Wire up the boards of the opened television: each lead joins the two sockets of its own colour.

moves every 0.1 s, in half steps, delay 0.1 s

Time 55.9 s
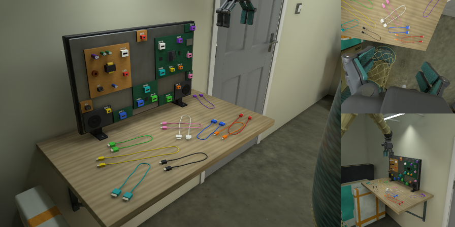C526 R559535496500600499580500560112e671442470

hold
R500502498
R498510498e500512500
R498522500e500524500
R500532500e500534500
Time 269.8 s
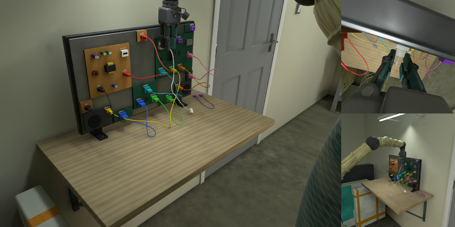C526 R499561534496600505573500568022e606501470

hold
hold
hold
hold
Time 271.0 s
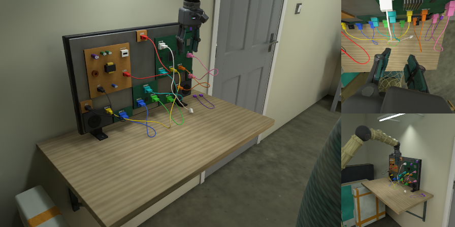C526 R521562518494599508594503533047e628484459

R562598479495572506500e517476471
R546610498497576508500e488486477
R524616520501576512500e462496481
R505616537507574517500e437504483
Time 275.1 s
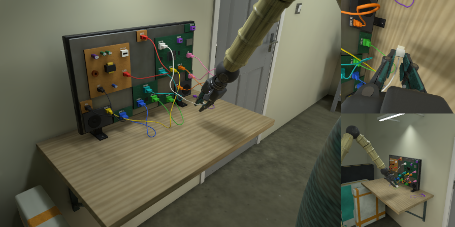C526 R537619511471582550562556445022e590476417

R469416413515454471500e559454423
R459412418515452469500e573458448
R452412426517450469500e579464471
R444412431517450469500
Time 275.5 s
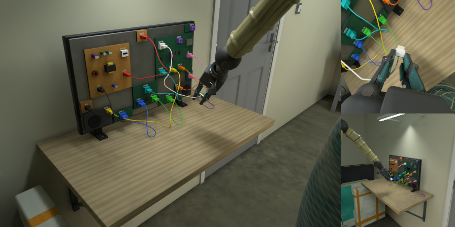C526 R531601492472582550587543477022e602466399

R437410436517450469500
R431410444517450471500
R422414451515452471500
R411420466514454473500e519504558
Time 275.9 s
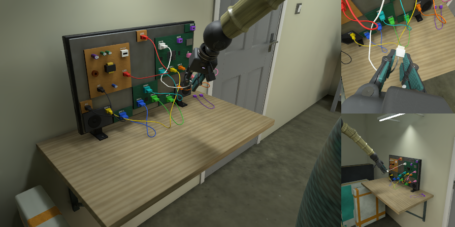C526 R518581478472582550596522517022e617461399

R401430485514456475500e492514568
R394454517514458477500e463528575
R392476545514462479500e441540581
R396494565512470483500e431548582
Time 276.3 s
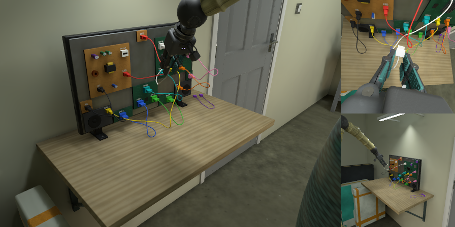C526 R497566475473583549587500549022e616464413

R403504572509476487500
R420506567506486495500
R437504557
R454500542
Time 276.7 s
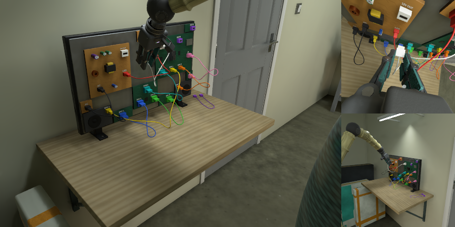C526 R477566489473583549576487563022e601475429

R467500533e476526526
R482500519e488516517
Re495504506
hold
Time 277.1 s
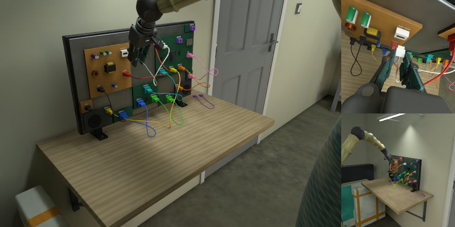C526 R469566497472582549576487563022e595481434

R500500498
hold
hold
hold
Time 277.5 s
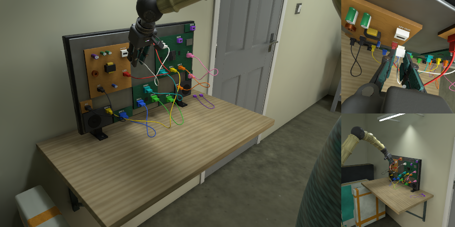C526 R469566497472582550576488564022e595481434

R500500500
hold
hold
hold
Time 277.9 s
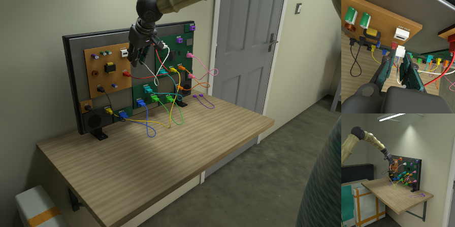C526 R469567497472582550576488563022e595481435

hold
R490490499
R482482500500500498500
R482484500
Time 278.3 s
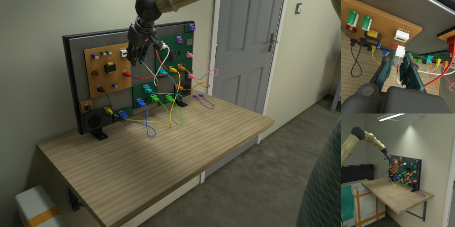C526 R468565497472582550576487563022e594481435

R488490501
hold
hold
R500500500
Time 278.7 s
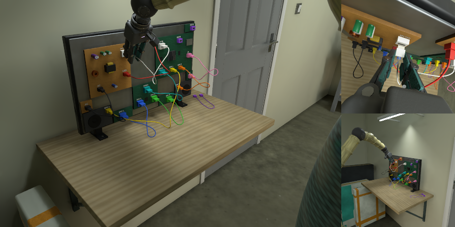C526 R466563497473582550576487563022e592482435

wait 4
R500498498
hold
hold
hold
R498500502500502500500
R496500502
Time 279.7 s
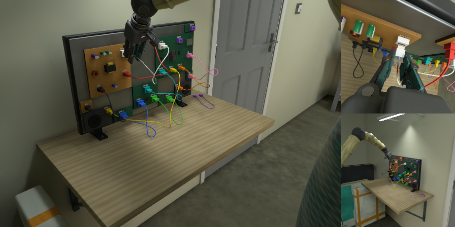C526 R466563497473582550576487563022e593482435

R494500503
R494500503
R494500505
R491500509
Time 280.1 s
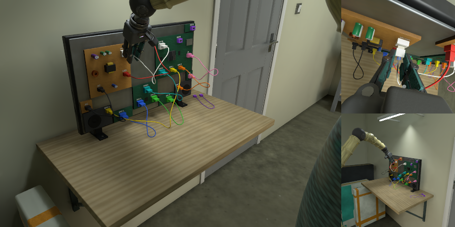C526 R465563498473582550577487563022e591483435

R489500513500500500500
R484500517500500500500
R482500519
R482500519
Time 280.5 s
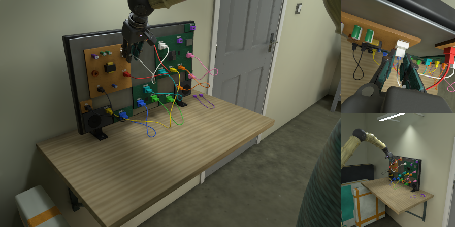C526 R464563499474583549577487563022e590485436

hold
hold
R491502509
R498502504
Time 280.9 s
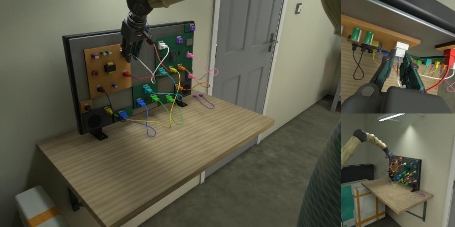C526 R463563500475584548577487563022e589486437

R500502500
R502500496
R502500496
hold
